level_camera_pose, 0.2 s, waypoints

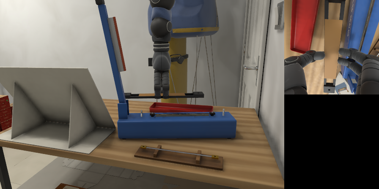R 68 243 836, -1 100 1, -8 1 -100, 36, tips 0 -30 158, 15 28 159, -15 28 159. Base. Camera 356, -1 27 96, 100 4 0
R517561459499600501492501400036t500500500i500500500m500500500 B500500500

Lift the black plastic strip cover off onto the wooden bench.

R504565466500600501498501400021t500511496i500491497m500491497
